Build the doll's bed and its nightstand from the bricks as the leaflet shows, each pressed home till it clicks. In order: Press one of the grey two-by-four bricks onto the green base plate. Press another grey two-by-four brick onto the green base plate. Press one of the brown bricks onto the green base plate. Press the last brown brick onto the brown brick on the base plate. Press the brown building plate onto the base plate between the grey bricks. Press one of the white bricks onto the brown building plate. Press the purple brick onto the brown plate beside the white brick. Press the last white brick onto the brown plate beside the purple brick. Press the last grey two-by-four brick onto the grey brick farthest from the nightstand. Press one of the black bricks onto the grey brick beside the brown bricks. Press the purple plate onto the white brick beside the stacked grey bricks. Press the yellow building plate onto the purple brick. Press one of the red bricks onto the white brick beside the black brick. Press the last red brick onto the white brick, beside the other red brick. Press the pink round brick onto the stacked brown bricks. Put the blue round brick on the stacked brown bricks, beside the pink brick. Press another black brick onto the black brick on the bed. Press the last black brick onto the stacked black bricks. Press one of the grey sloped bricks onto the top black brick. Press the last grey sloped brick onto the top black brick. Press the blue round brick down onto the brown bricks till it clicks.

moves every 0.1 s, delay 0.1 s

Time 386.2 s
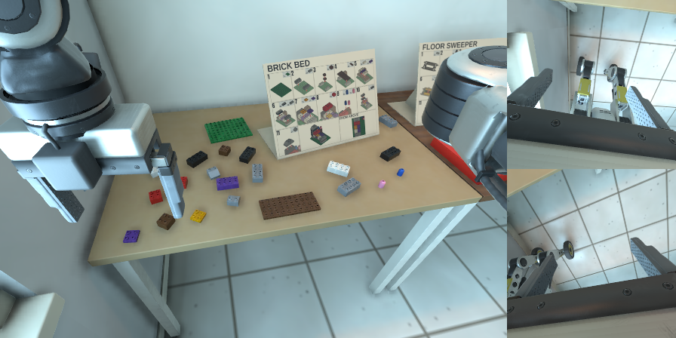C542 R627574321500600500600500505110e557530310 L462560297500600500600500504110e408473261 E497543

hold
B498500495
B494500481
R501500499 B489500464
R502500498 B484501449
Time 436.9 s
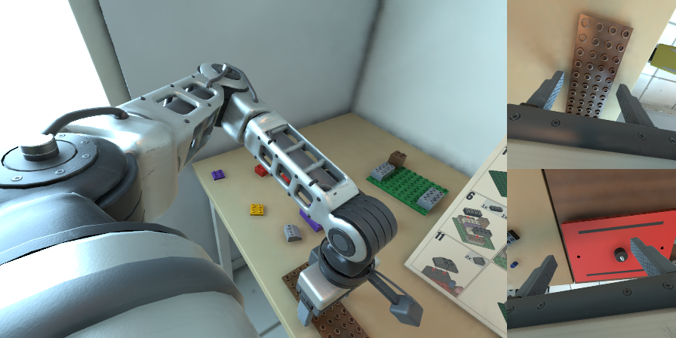C540 R644574171500600500558500419110e597530224 L529615295500600500414500449079e484544349 E554540

hold
L500500500500500500460
L500500500500500500460
L500500500500500500460
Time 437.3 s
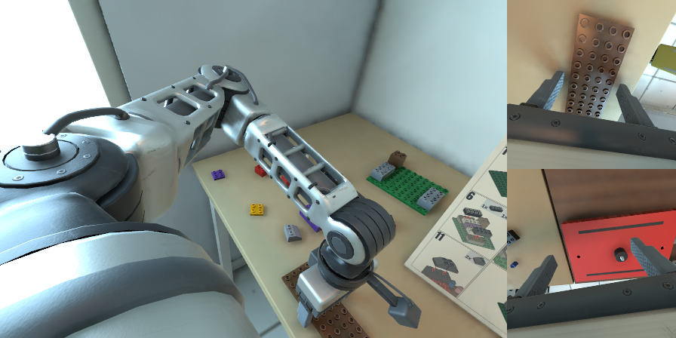C540 R644574171500600500558500419110e597530224 L529615295500600500414500449057e484544349 E554540

L500500500500500500490
L500500500500500500490
L500500500500500500490
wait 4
L498489504500499500500
L495479510500496500500
L489475522500491500500
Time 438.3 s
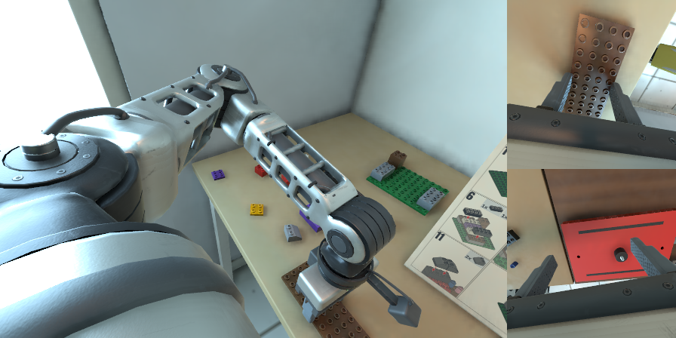C540 R644574171500600500558500419110e597530224 L529614295500600500414500449056e483543349 E554540

L483476534500486500500
L479478542500482500500
L477481545500480500500
L476484546500479501500
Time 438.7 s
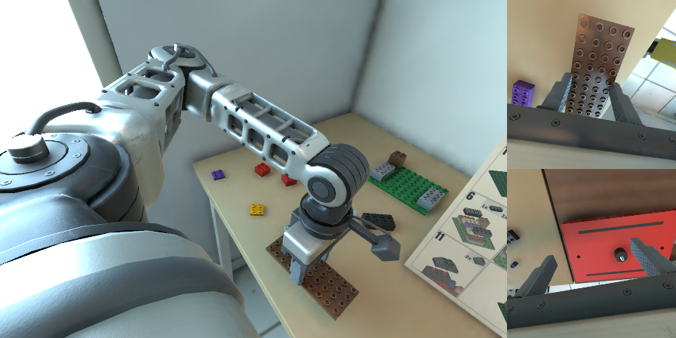C540 R644574171500600500558500419110e597530224 L522603309501600500426500433056e465537351 E554540

L477487547500479501500
L478493544500482500500
L481500538501486500500
L488510524501492500500
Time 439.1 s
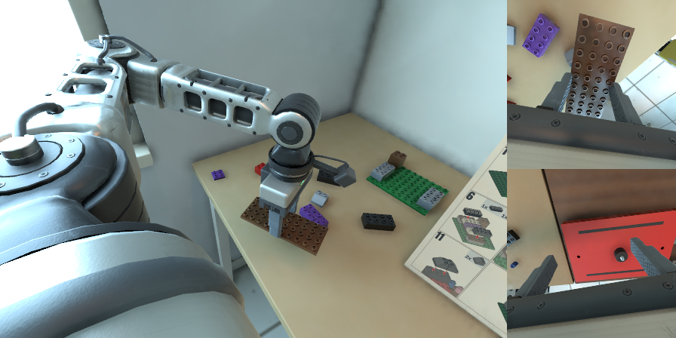C540 R644574171500600500558500419110e597530224 L512598329500600499449499414056e443534347 E554540

L495516511501496500500
L498512503
hold
L500500500
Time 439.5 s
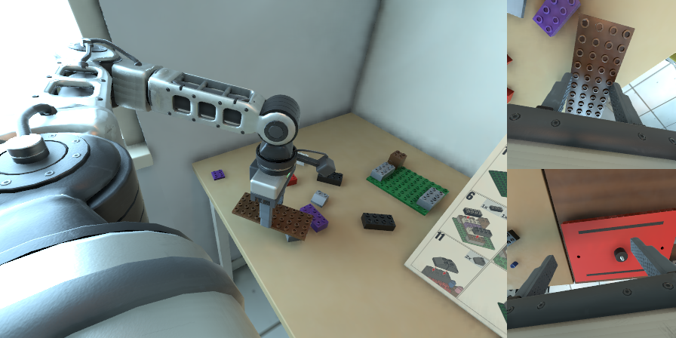C540 R644574171500600500558500419110e597530224 L509603335500600500457500410056e438534345 E554540

hold
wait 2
B500500496
B500500486
B500500471
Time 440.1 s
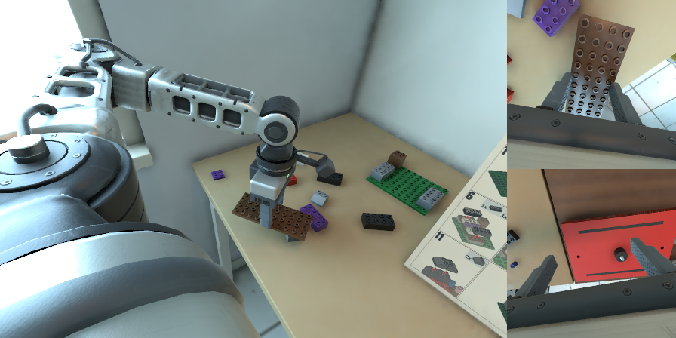C540 R644574171500600500558500419110e597530224 L509602335500600500456501410056e438534345 E554540

R500500498 L501500499 B500500456
B500500445
B500500436
R499500499 B500500431
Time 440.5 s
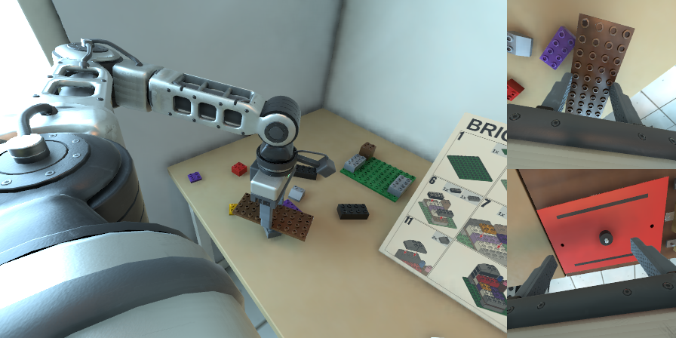C540 R644574170500600500558500418110e597530224 L509602335500600500456500410056e439534345 E554540

L501499500 B500500429
B500500432
L500500500 B500500437
R500500501 B500500446
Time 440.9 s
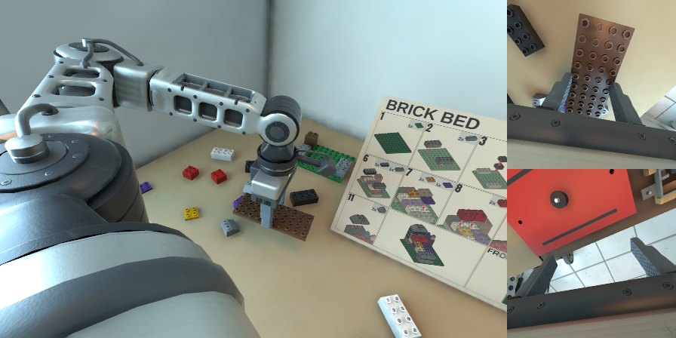C540 R644574170500600500558500419110e597530224 L509602335500600500456500410056e439534345 E554540

B500500458
R501500501 B500500472
L499500500 B500500487
R500500502 L498500501
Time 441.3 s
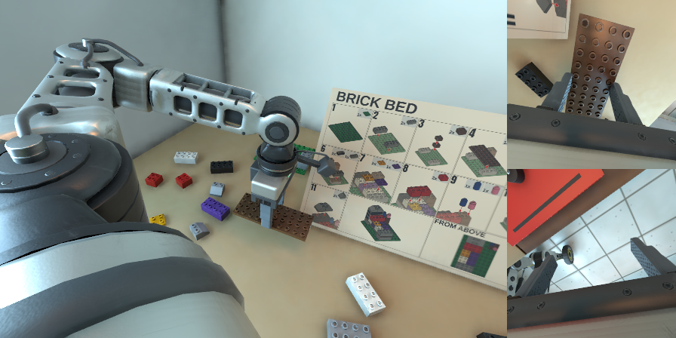C540 R644574171500600500558500419110e597530224 L509602335500600500456500410056e439534345 E554540

L499500501
hold
hold
hold
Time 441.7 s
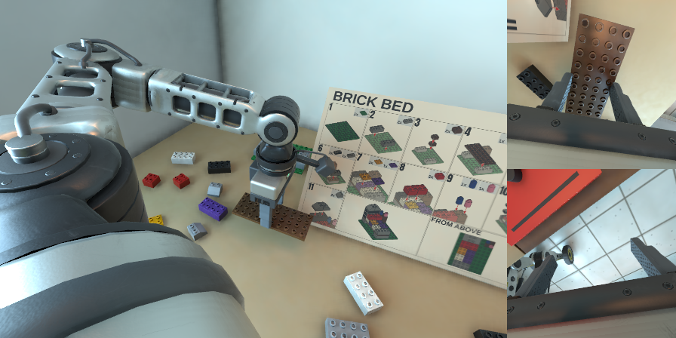C540 R644574171500600500558500419110e597530224 L509602335500600500456501410056e438534345 E554540

hold
L492494511
L484489524
L479489538
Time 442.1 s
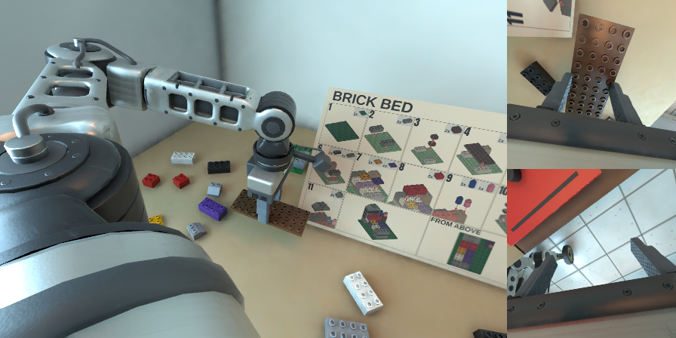C540 R644574171500600500558500419110e597530224 L507601339500600500456501410056e437534344 E554540

L479491551
L483494559
L491497562
L503500563
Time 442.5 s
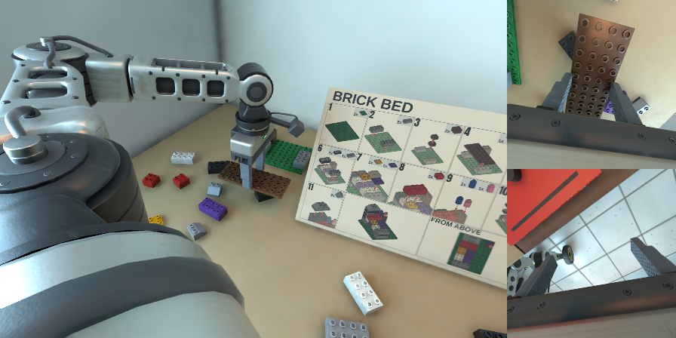C540 R644574171500600500558500419110e597530224 L499597361501600500456500410056e430533340 E554540

L513501562
L524504559
L533506554e556503520
L539508546501501500500e560502515
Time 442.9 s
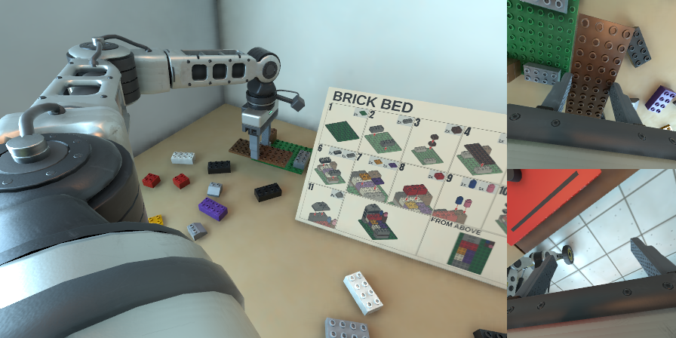C540 R644574171500600500558500418110e597530224 L508599390500600499456499410056e450535349 E554540

L540509538
L530515524
L518520511
L508515504
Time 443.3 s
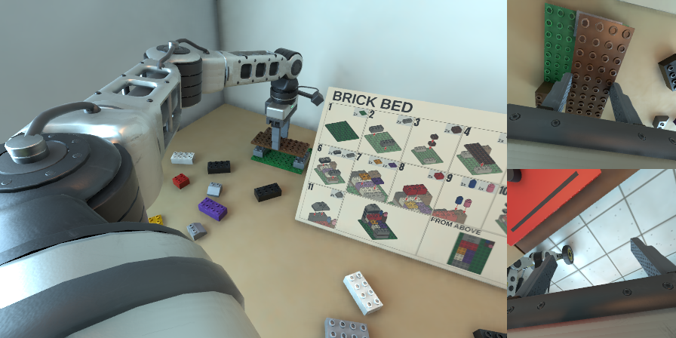C540 R644574171500600500558500419110e597530224 L519604401500600499456499410056e467537351 E554540

hold
hold
hold
L500503500
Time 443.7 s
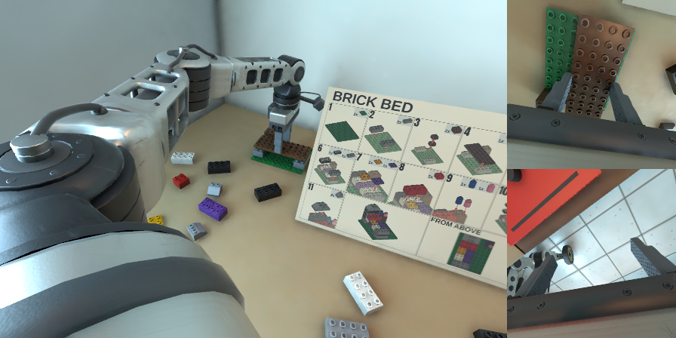C540 R644574171500600500558500419110e597530224 L521606402501600500456500410056e471539351 E554540

L500505500
L500506500
L500505500
L500507500
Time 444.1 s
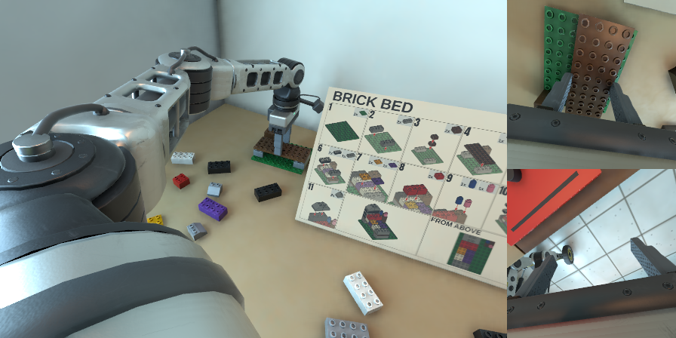C540 R644574171500600500558500419110e597530224 L521608402501600500456500410056e471539351 E554540

L500510499
L500516499
L500522499
L500523500499500501500
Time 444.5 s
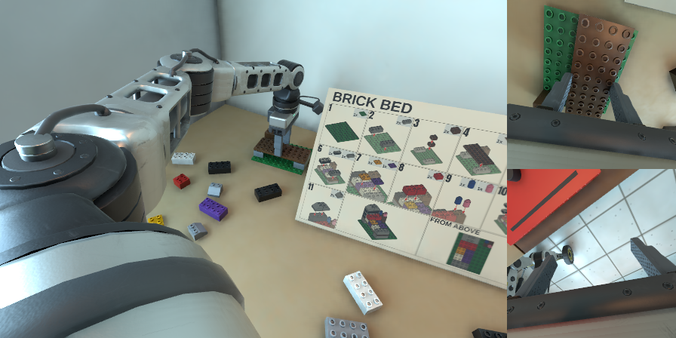C539 R644575171500600500558500419110e597531225 L521609403501600501456501410056e472540352 E554540

L500520500
L500510499
L500502499
L500500499
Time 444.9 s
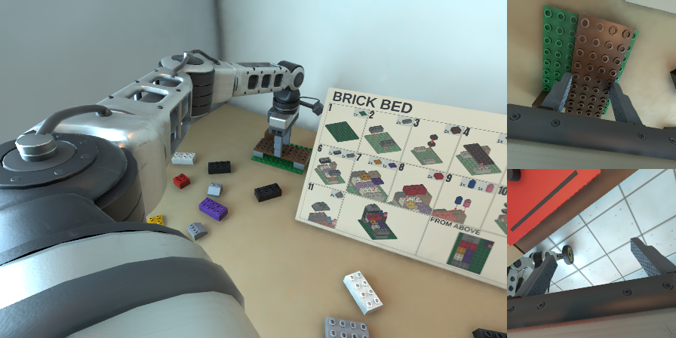C540 R644574171500600500558500418110e597530225 L521609402501600500456500410056e472540351 E554540

hold
hold
L500500500500500500510
L500500500500500500506
hold
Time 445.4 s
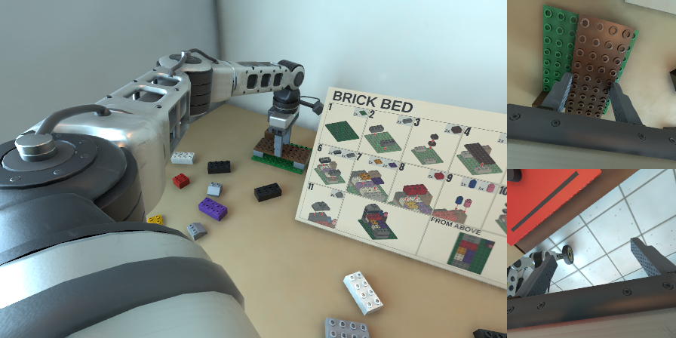C540 R644574171500600500558500419110e597530224 L521609402501600500456501410066e471540351 E554540

hold
L498499500
L492491500500499500500
L482483499500498500500
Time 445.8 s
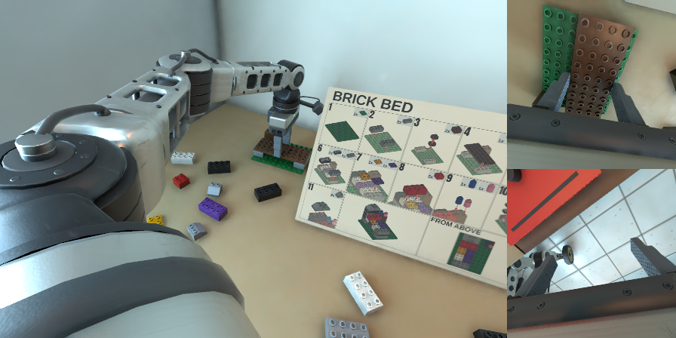C540 R644574171500600500558500419110e597530224 L521609402501600500456500410062e471540351 E554540

L464484498500495500500
L449489498499493500491
L441493498499491500500
L439496497500490500500
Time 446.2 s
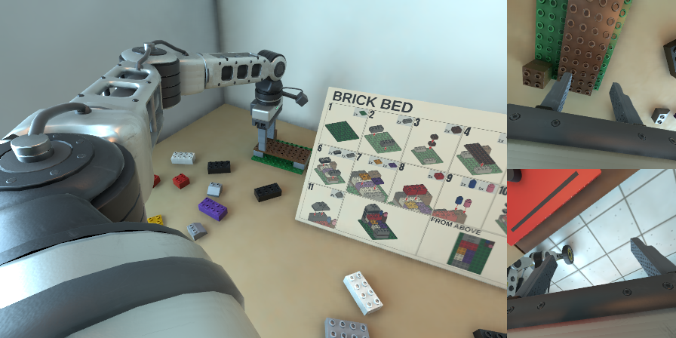C540 R644574171500600500558500419110e597530224 L503602401500600500464500407053e450536349 E554540

L438499497500490500500
L438501497500490501500
L439502497499490501500
L440503497499490500500
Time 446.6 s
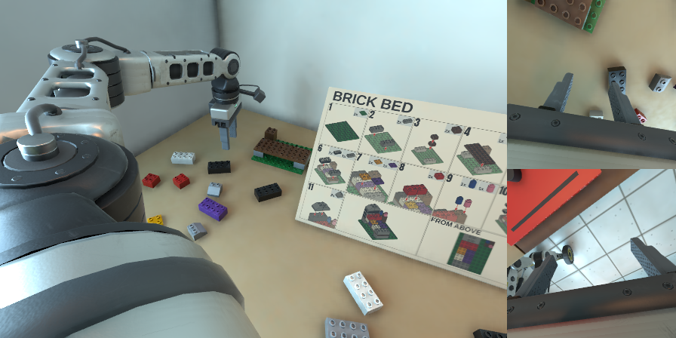C540 R644574171500600500558500419110e597530224 L479602400500600501476501403053e435534344 E554540

L443505498500491500500
L448508498500493500500
Re501500500 L460511498500495500500e486500489
L473512499500497500500e492502495
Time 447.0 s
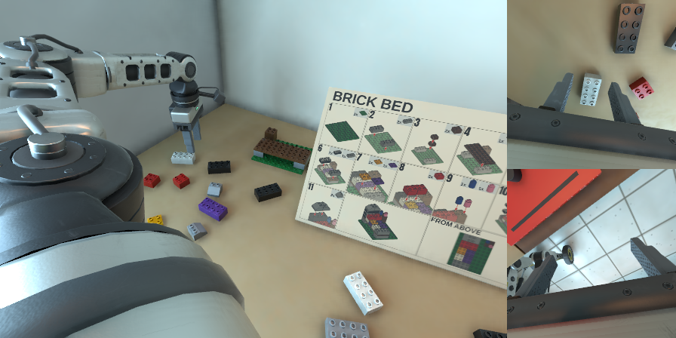C540 R644574171500600500558500419110e597530224 L454604399500600500490500401053e423532336 E554540

L487507500e497501498
Le499499500
hold
hold
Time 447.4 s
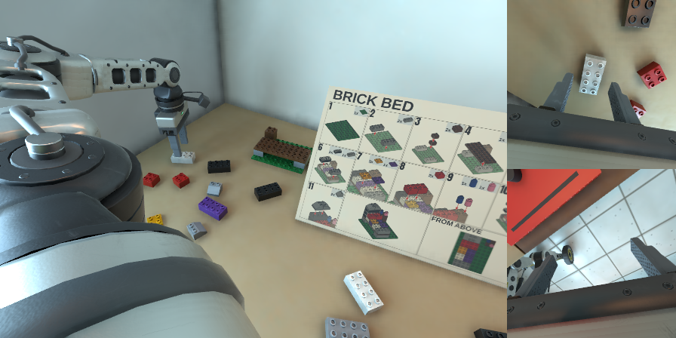C540 R644574171500600500558500419110e597530224 L447607399500600500492500400053e421532334 E554540

L500507500500499501500
L500514500
L500516500
L500516499
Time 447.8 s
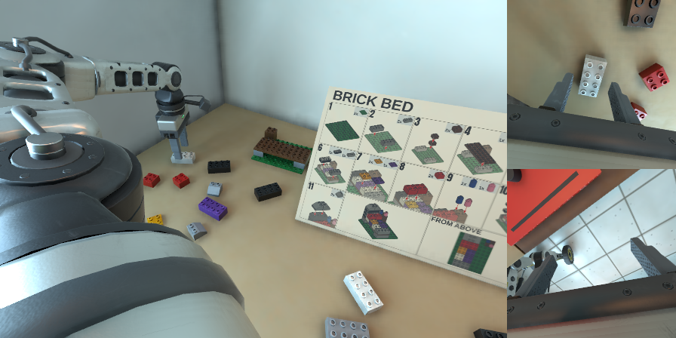C540 R644574171500600500558500419110e597530224 L447610399500600500493500400053e422532335 E554540

L500511500
L500506500
L500503500
hold
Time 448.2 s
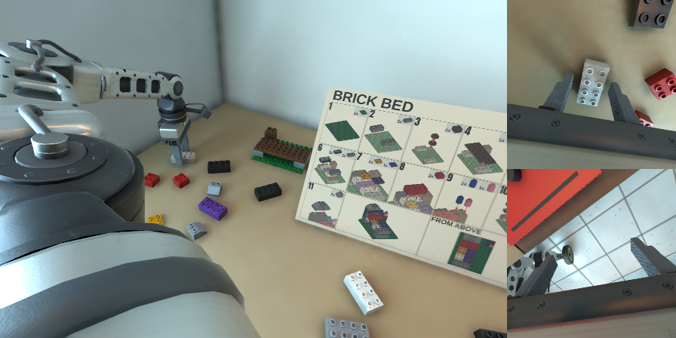C540 R644574171500600500558500419110e597530224 L447615399500600500493500400053e423532336 E554540

hold
L500500500500500500460
L500500500500500499460
L500500500500500499460
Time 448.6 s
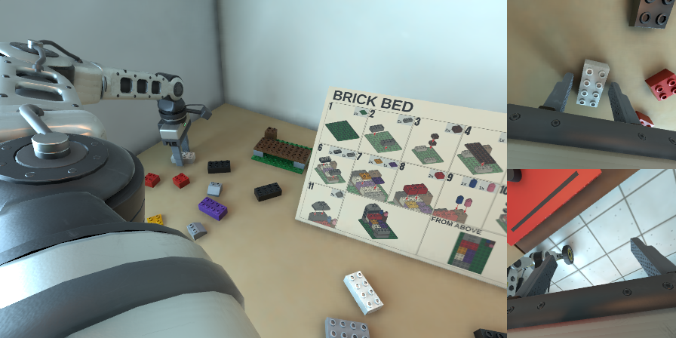C540 R644574171500600500558500419110e597530224 L447615399500600500493500400036e424533336 E554540

L500500500500500500490
L500500500500500501490
L500500500500500500490
hold
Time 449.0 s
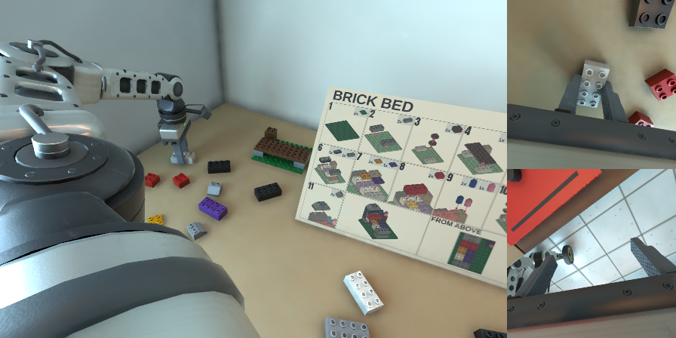C540 R644574171500600500558500419110e597530224 L447615399500600500493500400030e424533336 E554540

hold
hold
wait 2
L507489501500498500500
L517479502500494500500
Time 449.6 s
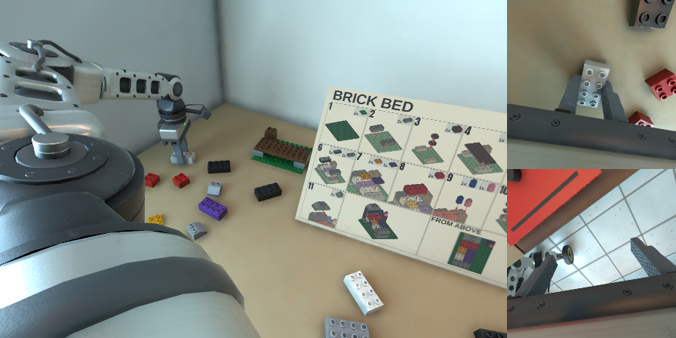C540 R644574171500600500558500419110e597530224 L447615399500600500493500400030e424532336 E554540

L532477503500486500500
L547481504500478500500
L555484505500472501500
L558486506500468500500
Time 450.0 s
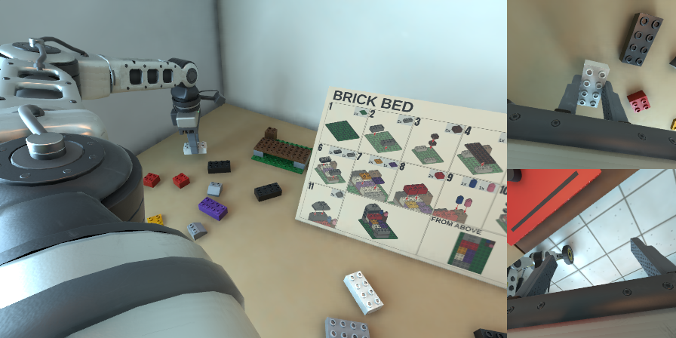C540 R644574171500600500558500419110e597530224 L463605400500600500519500402030e430533340 E554540

L558488507500466500500e535501519
L559490506500466500500e539500518
L560492506500467500500e543499516
L558494506500469500500
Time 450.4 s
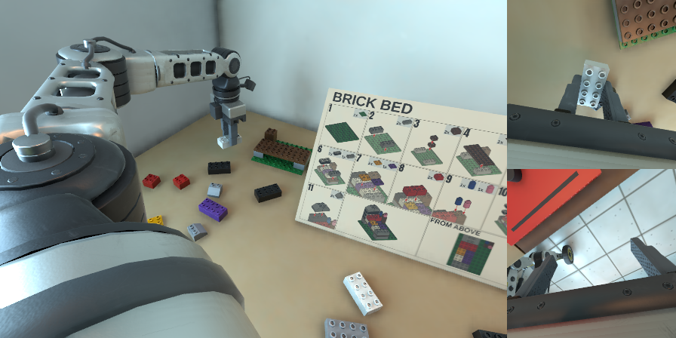C540 R644575171500600500558500419110e597530224 L489601403500600500564500423030e447535348 E554540

L555497506501472500500
L549503505500477500500
L533511503500486499500
L516517502501493499500
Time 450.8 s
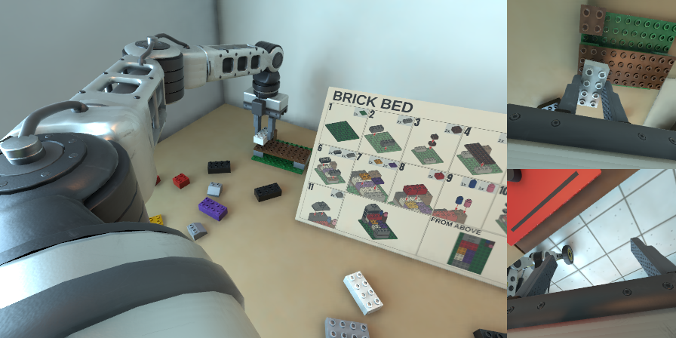C540 R644574171500600500558500419110e597530224 L510600405499600499587500450030e463535351 E554540

L505512501
hold
hold
L499500500
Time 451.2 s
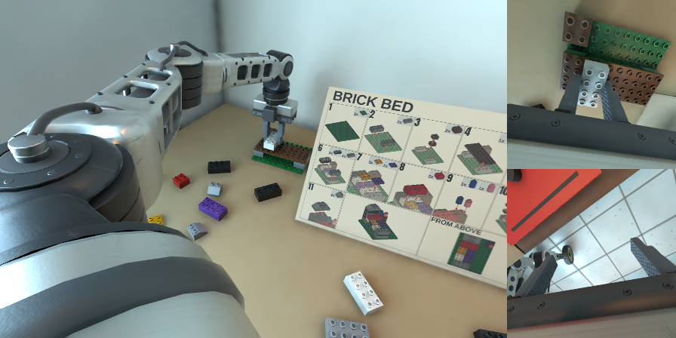C540 R644574171500600500558500419110e597530224 L514604405500600500590500456030e467538351 E554540

hold
hold
L500503500
L500506500
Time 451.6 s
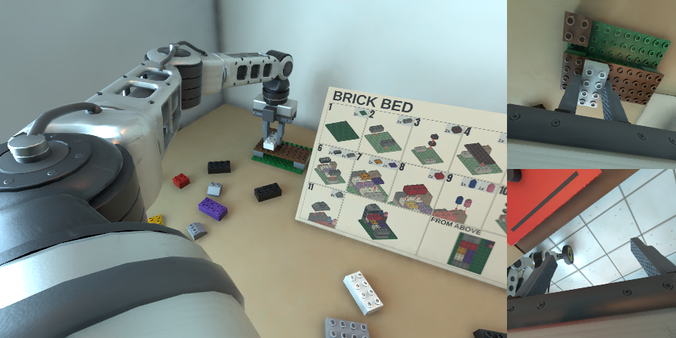C540 R644574171500600500558500419110e597530224 L514605405500600500590500456030e467538351 E554540

L500506500
L500505500500499500500
L500506500
L500509500
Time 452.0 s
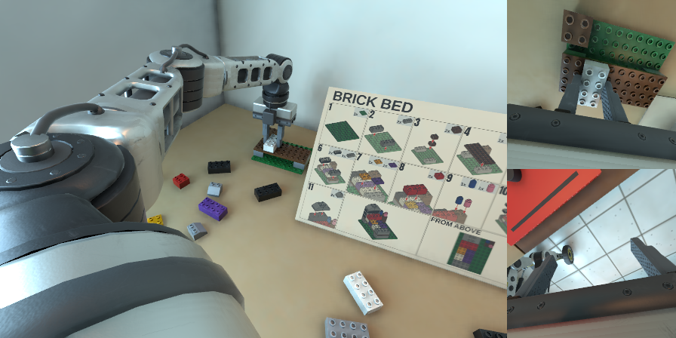C540 R644574171500600500558500419110e597530225 L514607406500600500590500456030e468539351 E554540

L500515500
L500519500
L500518500
L500516500
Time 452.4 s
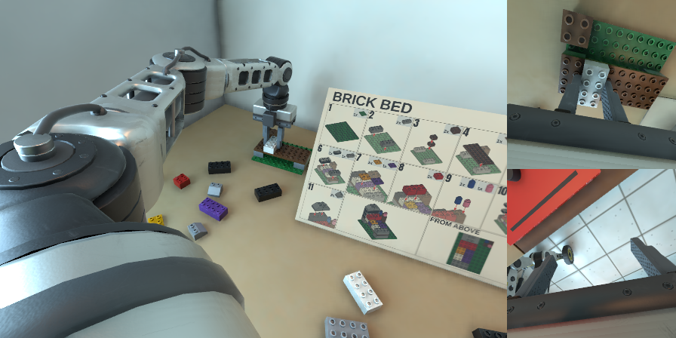C539 R644575171500600500558500419110e597530225 L514608406501600501590500456030e469539352 E554540

L500509500499500501500
L500503500
L500501500
hold
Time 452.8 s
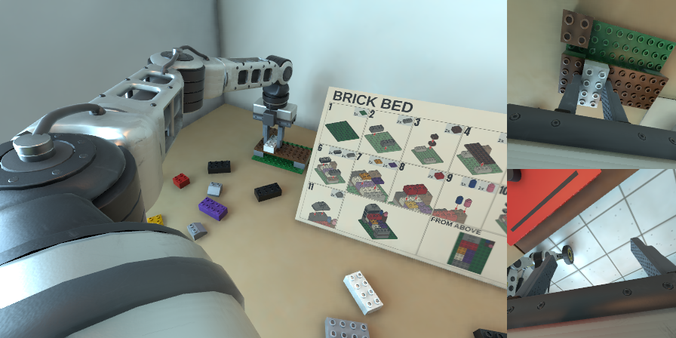C540 R644574171500600500558500419110e597530224 L514607406501600501590500456030e468539351 E554540

L499501499
hold
L499501499499500501510
L499501499499500501507
hold
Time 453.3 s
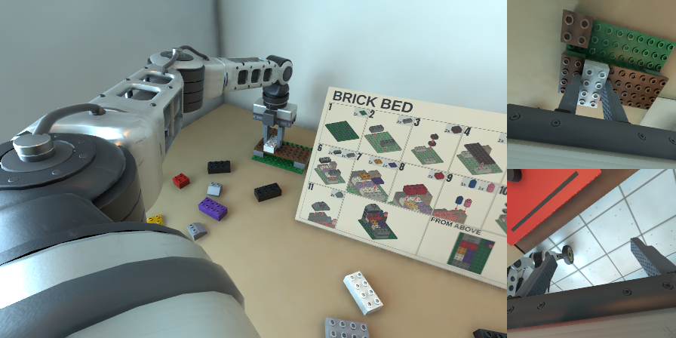C540 R644574171500600500558500419110e597530224 L514607405500600500590500456039e468539351 E554540

hold
L500497500
L499487499
L496477495
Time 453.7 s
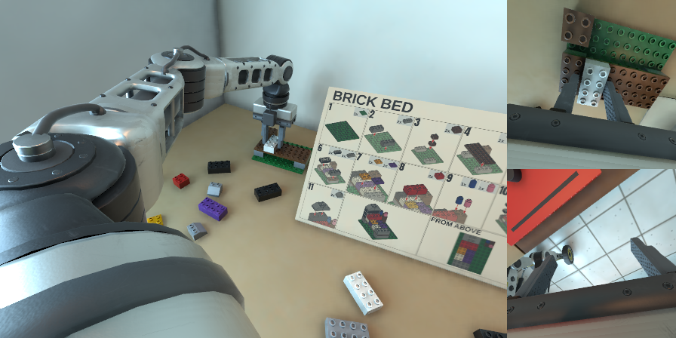C540 R644574171500600500558500419110e597530224 L514607405500600500590500456037e468539351 E554540

L487479481500501500500e466486498
L477487466500502500540
L470494457500503500540
L468498452499503500531
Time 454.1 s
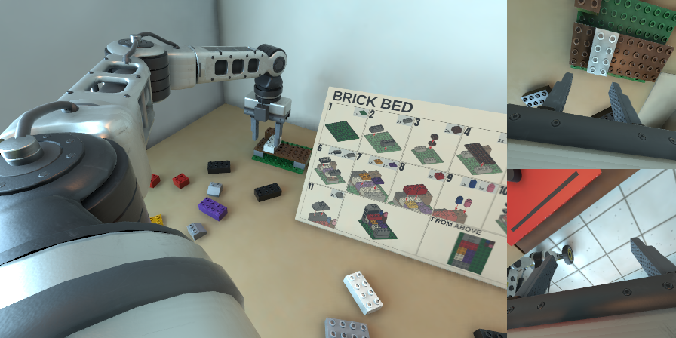C540 R644574171500600500558500419110e597530224 L507599395500600501589501454070e455534350 E554540

L466501450499504500500
L465504449499504500500
L465506449499504500500
L466507450499504500500
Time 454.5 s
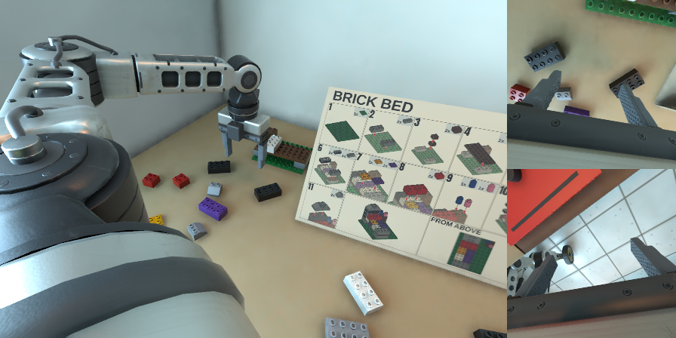C540 R644574171500600500558500419110e597530224 L492600374500600501586500449086e431533341 E554540

L468509452499503500500
L470511456499503500500e468497471
L476513465e476499476
L484514476499501500500
